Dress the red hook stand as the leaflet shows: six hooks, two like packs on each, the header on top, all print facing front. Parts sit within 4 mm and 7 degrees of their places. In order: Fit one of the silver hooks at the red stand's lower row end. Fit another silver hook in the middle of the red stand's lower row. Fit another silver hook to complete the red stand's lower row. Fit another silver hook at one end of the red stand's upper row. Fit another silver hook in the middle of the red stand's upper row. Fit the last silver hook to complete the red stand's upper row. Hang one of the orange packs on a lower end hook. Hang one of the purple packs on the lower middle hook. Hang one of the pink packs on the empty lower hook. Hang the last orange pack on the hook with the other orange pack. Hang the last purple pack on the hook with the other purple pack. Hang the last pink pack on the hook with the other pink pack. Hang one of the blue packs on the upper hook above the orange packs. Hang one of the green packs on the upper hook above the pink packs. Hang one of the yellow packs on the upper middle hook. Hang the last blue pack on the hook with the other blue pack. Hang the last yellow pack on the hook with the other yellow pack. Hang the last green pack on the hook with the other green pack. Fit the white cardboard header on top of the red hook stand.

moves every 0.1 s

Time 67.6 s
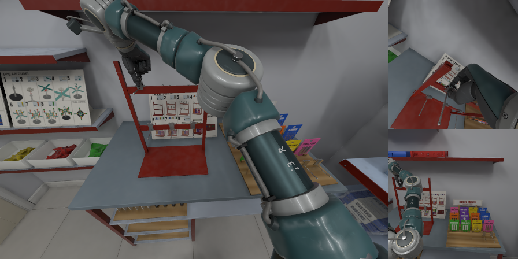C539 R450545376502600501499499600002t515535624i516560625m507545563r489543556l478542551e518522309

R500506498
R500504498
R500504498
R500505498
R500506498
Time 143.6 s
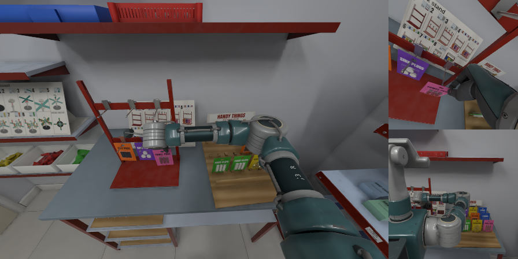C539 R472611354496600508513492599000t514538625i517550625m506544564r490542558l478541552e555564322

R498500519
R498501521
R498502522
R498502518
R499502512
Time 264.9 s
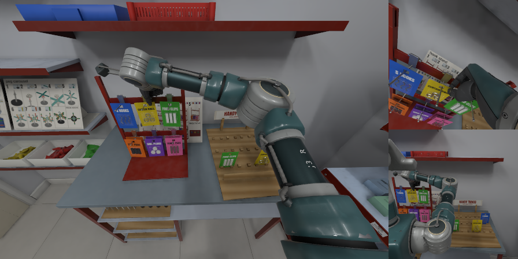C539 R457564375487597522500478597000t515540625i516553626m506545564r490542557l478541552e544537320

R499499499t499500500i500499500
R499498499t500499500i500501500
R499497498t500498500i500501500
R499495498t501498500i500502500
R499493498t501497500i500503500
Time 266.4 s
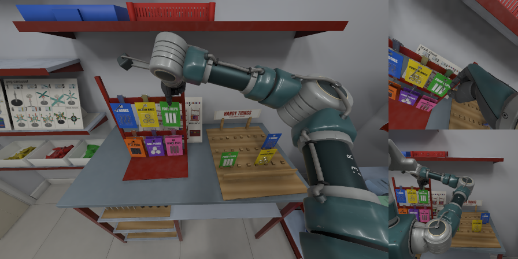C539 R483557363487597523500477597000t515537625i516558626m506543571r490540566l479538559e567535315

R558514505499500498500m500500502l500501501
R557515505m500500502
R556517506500500498500m500500502
R556518508500500498500
R556519509500501498500e542515472
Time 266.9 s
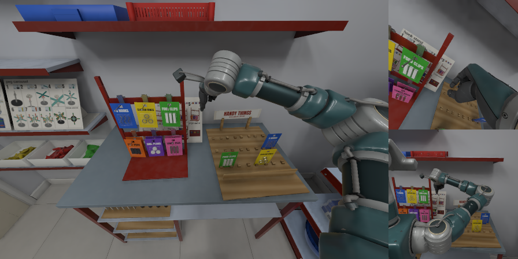C539 R513566367490597522500478597000t515537625i516558626m507543574r490540566l479539559e593544305

R556518509500501498500
R556517508500500498500
R556519509500500497500
R556519510
R555519511500501498500
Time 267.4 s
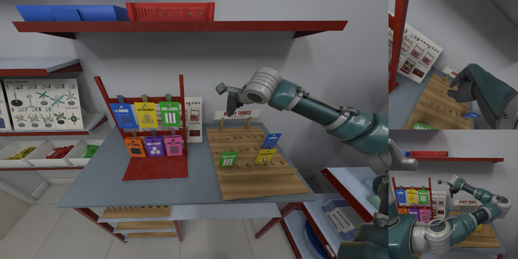C539 R543576373494597522500478598000t515537625i516558626m507543574r490540566l479539559e610552289

R554520512500501498500
R554520513501500497500
R554520513501500498500e514506476
R554520513500501498500
R554521513
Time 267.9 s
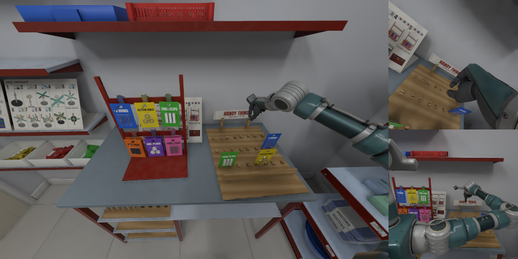C539 R572587380497598522499478598000t515537625i516558626m507543574r490540566l479539559e618557277

R554521514501500498500
R554521514
R554521513
R554522512500501499500
R554522511
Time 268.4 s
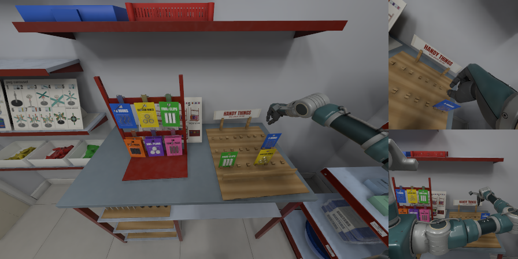C539 R601599388499598522499478598000t515537625i516558626m507543574r490540566l479539559e620560272

R553523511
R551525510501500499500e497504508
R544529509e494505511
R535529507
R520526503
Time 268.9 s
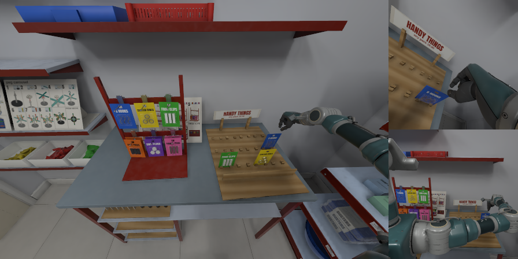C539 R624614393499598522499478598000t515537625i516558626m507543574r490540566l479539559e618563276

R507519500
R499509499
R498502498
hold
hold
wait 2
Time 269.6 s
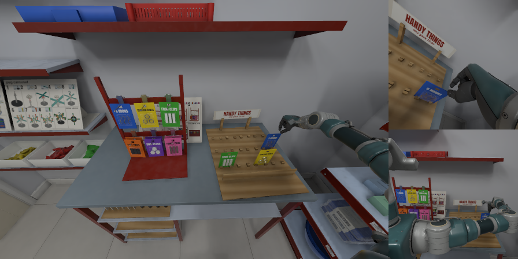C539 R625618394499597522499478597000t515537625i516558626m507543574r490540566l479539559e617564277

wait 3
R498498499
hold
R498498498
hold
hold
R498505499t500499499i500501499
R497511499499500501500t500498499
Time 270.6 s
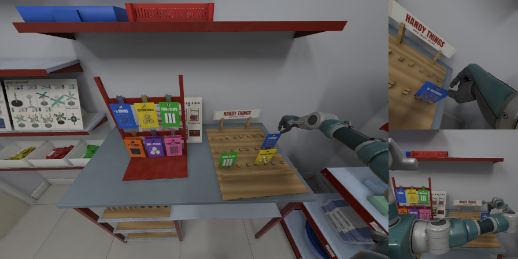C539 R625619394499597522499478597000t515536624i516558625m507543574r490540566l479539559e617565277

R497515499t500498500
R498513498
R499508498
hold
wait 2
Rt500506500i500497501
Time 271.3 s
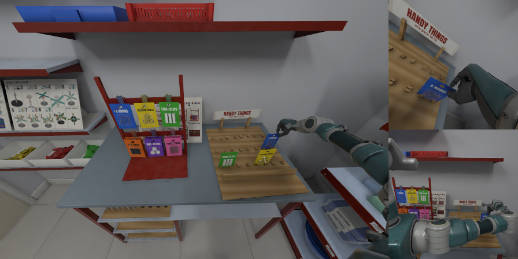C539 R624624394498598521499479598001t515535625i516558625m507543574r490540566l479539559e616567278

hold
Rt500506500i500495500
Ri501495499
R498496498t501506498i501493498m500500499r500500499l500500499
R498492498t501509497i501492497m500500497r500500497l500500497
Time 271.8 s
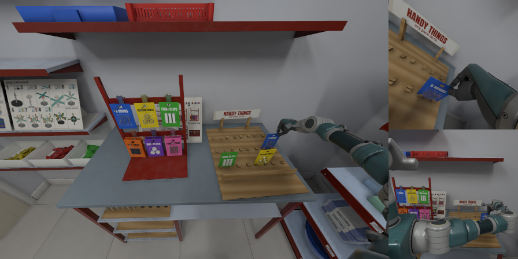C539 R624624394498598521499479598000t515540625i516554626m507543574r490540566l479539559e616566278

R498487498l501500497
R498483498m500500497r500500497
R498482498m500500497r500500497l501501498
R498483498m500500497l500500498
R498487498m500500497r500500497l500500498
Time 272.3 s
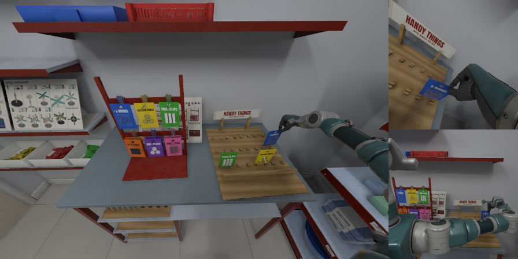C539 R624616394499598522499478598000t515541625i516554625m507543569r490540561l479540555e617564277

Rm500500497l500501498
R499498499
Rm500500497r500501498l500501499
hold
R493497496
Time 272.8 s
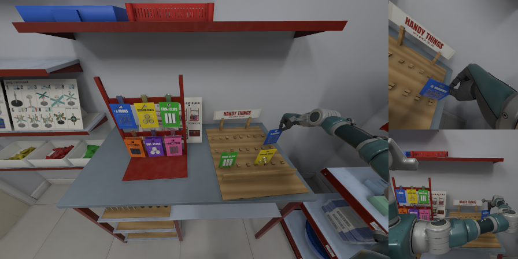C539 R624615394499598521499479598000t515541625i516554625m507544565r490541558l478541553e617564277

R485495494m500501499r500501499l500501499
R473491491
R459486487
R448483485
R445483484
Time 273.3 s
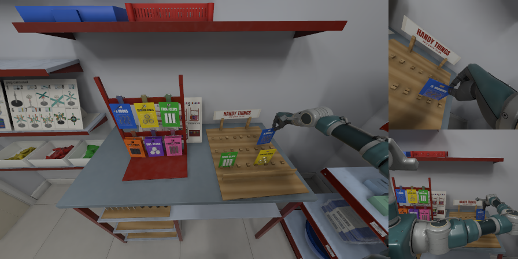C539 R609610389499598522499478598000t515541625i516554625m507545564r490541557l478542552e620562272

R444483485e502494498
R445483485499500501500e501494501
R445482484e499496504
R445482482499500501500e497498506
R445482481499500501500e496497508
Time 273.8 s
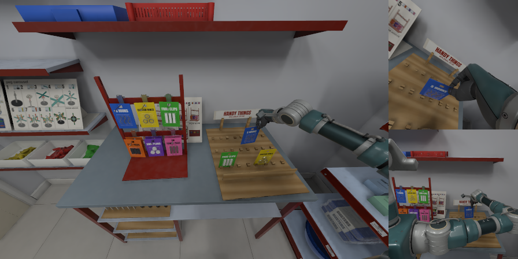C539 R581601381499598521500479598000t515541625i516554625m507545564r490541557l478542552e620560272

R446482481e494496512
R446483481499500501500e492494515
R445484482498501501500e490496520
R445484482e487495523
R445485481
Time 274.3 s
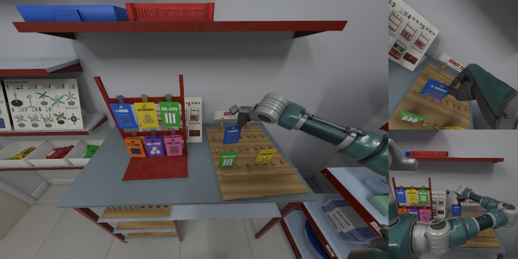C539 R553592372497598520501480598000t515541625i516554625m507545564r490541557l478542552e616557281

R446483481499500501500
R446482481
R446481481498500501500
R446480481e472485530
R447479481499501501500e470484529
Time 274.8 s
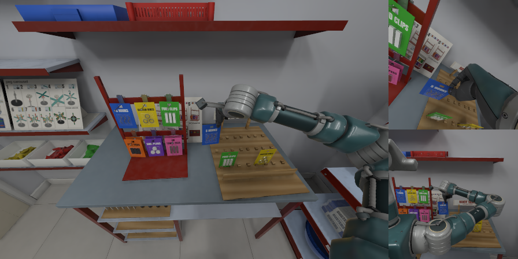C539 R525583362496598518502482598000t515541625i516554625m507545564r490541557l478542552e603552297

R448479481499501501500e464483529
R447480481e461484528
R446481482499500501500e458483526
R445483482e454484524
R445485482t502508497r499501500e452484521
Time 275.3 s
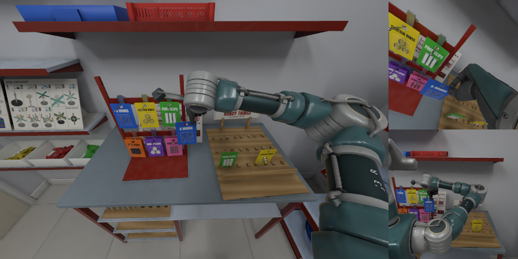C539 R498573353495598517503483599000t515541625i516554625m507545564r490541557l478542552e582543311

R445487483499500500500e449485518
R444487485499501501500e447486515
R443488488e446487511
R443489491
R442491495
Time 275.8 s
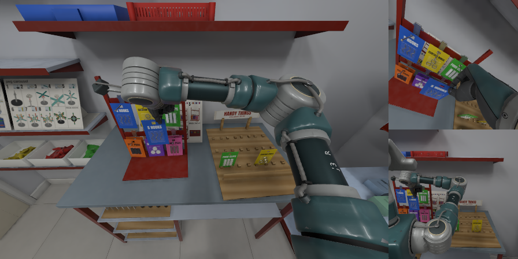C539 R469567347494599516504485599000t515541624i516554625m507545564r489542558l478542552e554535318

R442491497
R442491499e444492496
R442491501e445491491
R448492507e451491488
R458495516e460491487
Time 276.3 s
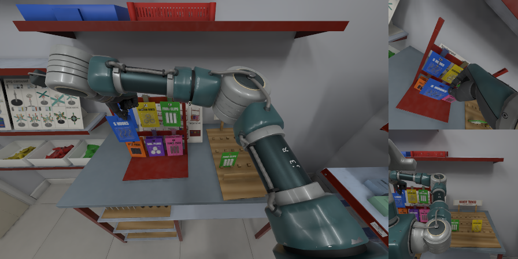C539 R440563348495599515504485599000t515541624i516554625m507545564r489542558l478542552e525531316

R473496521e473494490
R488499521e487500496
R498500515
R502500507
hold
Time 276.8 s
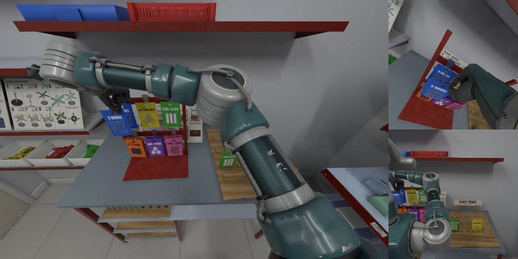C539 R433563356494599515504485599000t515541624i516554625m507545564r489542558l478542552e518530313

hold
hold
hold
hold
hold
hold
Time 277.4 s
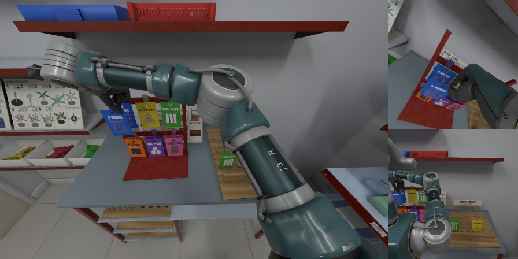C539 R433563356494599516504485599000t515541624i516554625m507545564r489542558l478542552e518530313

hold
R501500499
hold
R501500499
hold
R500500498
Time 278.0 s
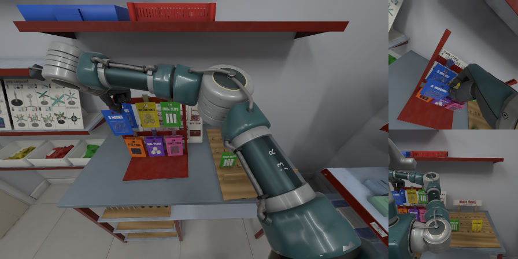C539 R433563357494599516504485599000t515541624i516554625m507545564r489542558l478542552e518530313

R500500499
R500501503499500501500
R500503508498500502500
R500503512
R499501514
